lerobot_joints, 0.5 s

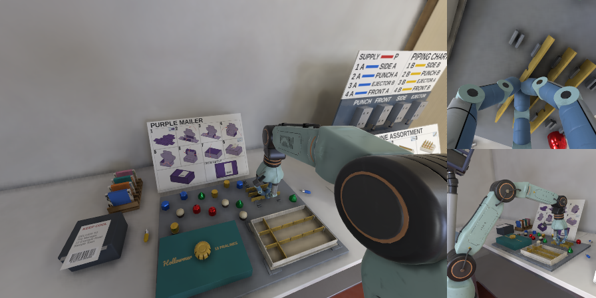R joints -5 20 78 -1 69 -12, 539 44 895, 0 0 -100, 95 30 0, 1, tips 0 -10 146, 6 4 146, -7 5 146. Torso joints 96. Base. Camera 88 210 1367, 86 0 -51, 0 -100 0
{"j1.pos": -4.9, "j2.pos": 20.2, "j3.pos": 77.9, "j4.pos": -1.1, "j5.pos": 69.5, "j6.pos": -12.2, "grip.pos": 0, "thumb_x.pos": 0.0, "thumb_y.pos": -9.6, "thumb_z.pos": 146.4, "index_x.pos": 5.8, "index_y.pos": 4.3, "index_z.pos": 146.2, "middle_x.pos": -6.7, "middle_y.pos": 4.6, "middle_z.pos": 145.9, "t1.pos": 95.6, "forward.pos": 0.0, "left.pos": 0.0, "turn_left.pos": 0.0}

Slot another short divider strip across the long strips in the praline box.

{"j1.pos": -4.9, "j2.pos": 19.7, "j3.pos": 76.9, "j4.pos": -1.1, "j5.pos": 71.0, "j6.pos": -12.5, "grip.pos": 5, "thumb_x.pos": 0.0, "thumb_y.pos": 6.1, "thumb_z.pos": 137.6, "index_x.pos": -12.7, "index_y.pos": -7.7, "index_z.pos": 131.7, "middle_x.pos": 11.0, "middle_y.pos": -5.8, "middle_z.pos": 132.9, "t1.pos": 95.6, "forward.pos": 0.1, "left.pos": 0.0, "turn_left.pos": 0.0}
